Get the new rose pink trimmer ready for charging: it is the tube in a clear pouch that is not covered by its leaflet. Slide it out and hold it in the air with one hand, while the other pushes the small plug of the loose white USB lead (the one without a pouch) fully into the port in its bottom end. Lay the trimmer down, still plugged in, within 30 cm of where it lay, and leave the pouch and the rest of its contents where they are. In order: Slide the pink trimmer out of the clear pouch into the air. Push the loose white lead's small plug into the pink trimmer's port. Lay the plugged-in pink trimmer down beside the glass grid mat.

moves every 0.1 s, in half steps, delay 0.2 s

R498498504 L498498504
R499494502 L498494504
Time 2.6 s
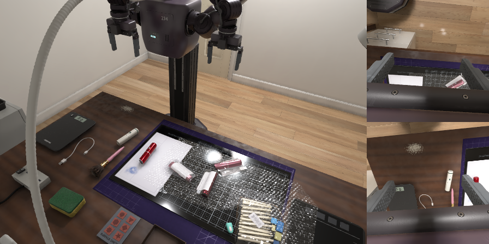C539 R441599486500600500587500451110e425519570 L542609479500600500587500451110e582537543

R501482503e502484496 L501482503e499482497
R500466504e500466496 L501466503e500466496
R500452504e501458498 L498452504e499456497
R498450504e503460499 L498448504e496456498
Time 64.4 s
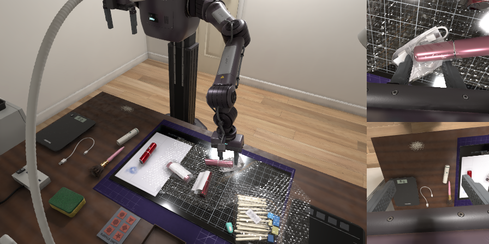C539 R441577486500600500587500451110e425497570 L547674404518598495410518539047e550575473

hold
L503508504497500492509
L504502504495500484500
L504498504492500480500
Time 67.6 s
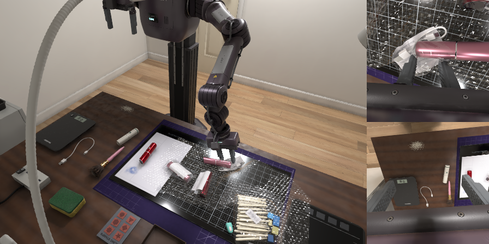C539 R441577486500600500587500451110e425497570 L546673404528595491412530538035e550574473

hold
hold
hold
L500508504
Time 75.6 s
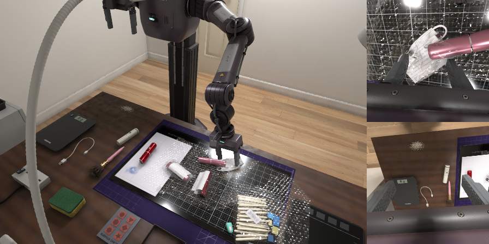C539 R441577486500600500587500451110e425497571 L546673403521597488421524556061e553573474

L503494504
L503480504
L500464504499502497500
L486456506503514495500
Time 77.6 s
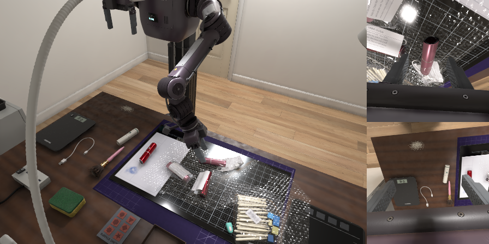C539 R441577486500600500587500451110e425497571 L522665404542589484518509598062e529567469

hold
L500502504500500500474
L501508503499500502500
L501514503
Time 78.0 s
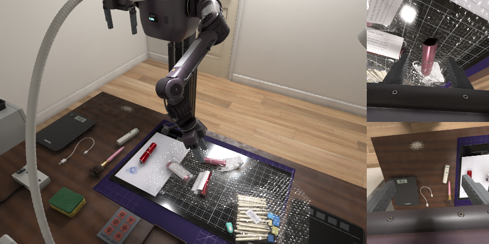C539 R441577486500600500587500451110e425497571 L522665404543589484518508598062e528568469

L501518503
L501520503
L501518503
L499514502499500502500
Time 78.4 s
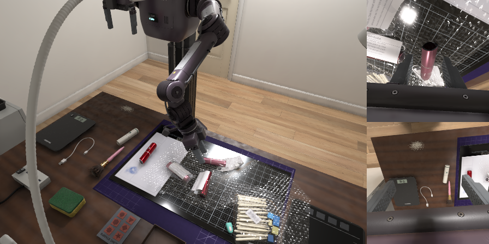C539 R441577486500600500587500451110e425497571 L522669404542589484518509598036e527570469

L501510503
L500506504
L500504504
hold
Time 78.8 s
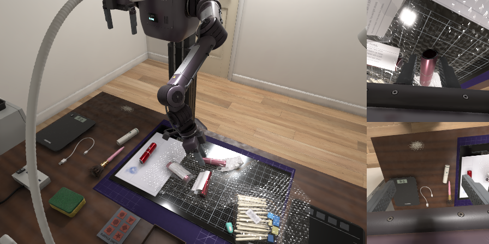C539 R441577486500600500587500451110e425497571 L522672404541590484518509598036e526572469

hold
hold
L501498503500500500464
hold
L500498504
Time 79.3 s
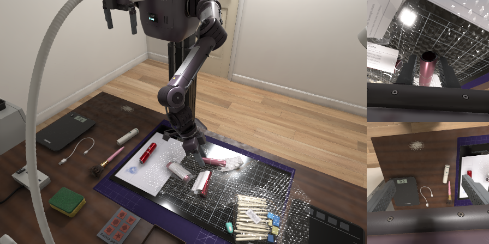C539 R441577486500600500587500451110e425497571 L522673404541590484518509598036e526573469

hold
hold
hold
hold
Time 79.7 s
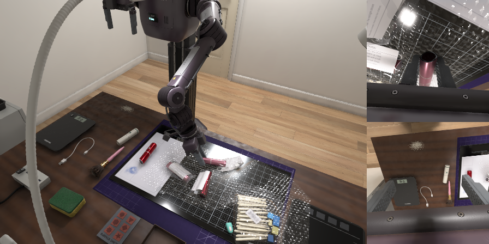C539 R441577486500600500587500451110e425497571 L522673404541590484518509598026e526573469

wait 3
L501492503500498504500
L500484500503498513500
L500478500503496521500
L502472501504494527500
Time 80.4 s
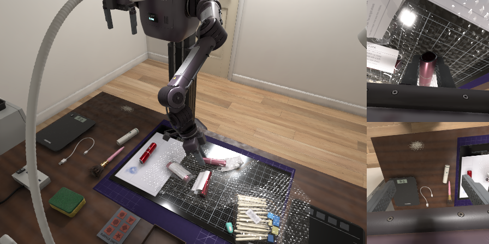C539 R441577486500600500587500451110e425497571 L522673404540590484518509598025e527572469

L502468501505496530500
L499468497504496529500
L496470498504494527500
L493468501503494526500
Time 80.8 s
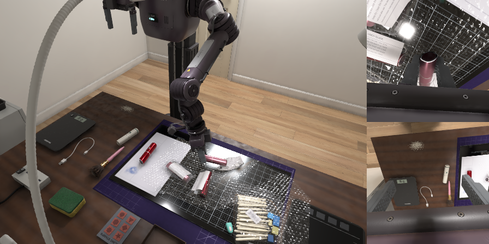C539 R441577486500600500587500451110e425497571 L522668403522597488513509599025e539567470

L493468501504496524500
L493468501504496524500
L495474502502494519500
L495482502500496513500
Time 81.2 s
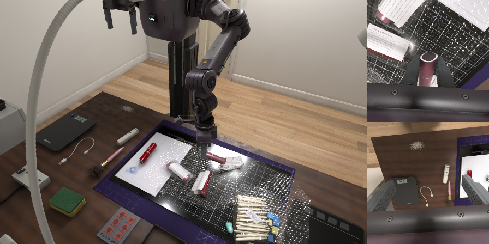C539 R441577486500600500587500451110e425497571 L521661402503600491507508599025e548565472

L496488503501500507500
L498494504
hold
hold
